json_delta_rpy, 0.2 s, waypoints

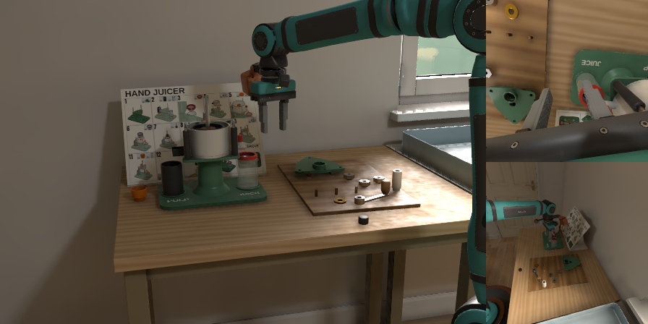R 608 277 193, 0 0 -100, -23 97 0, 46. Camera -672 712 505, 92 -25 -29, -27 -96 -3

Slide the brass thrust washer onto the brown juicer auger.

{"arm": {"position": {"x": -46.2, "y": -48.9, "z": -37.3}, "rotation": {"roll": 0.0, "pitch": 0.0, "yaw": 2.5}}}
